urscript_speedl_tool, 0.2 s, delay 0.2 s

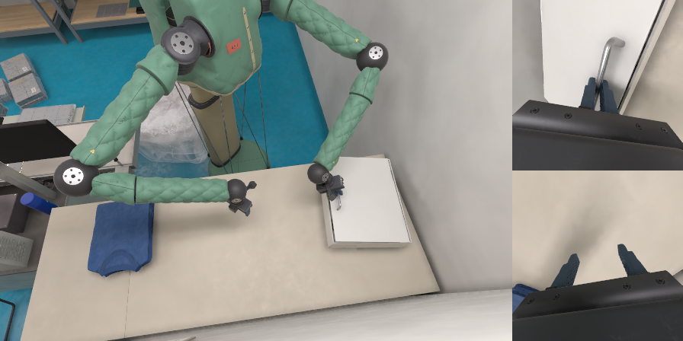R -103 1114 385, 1 100 0, 83 0 -56, 70. L 349 1141 467, 59 81 -9, -81 59 0, 10. Base. Camera 1313, -3 89 46, 100 3 0

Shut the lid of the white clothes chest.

speedl(in_tool([0.000, 0.000, 0.000, 0.00, 0.00, 0.00]), a=5) # right
rq_move(92) # right
speedl(in_tool([0.001, -0.001, -0.001, 0.02, 0.01, 0.00]), a=5) # left
rq_move(238) # left
set_base([0.000, 0.000, 0.00])
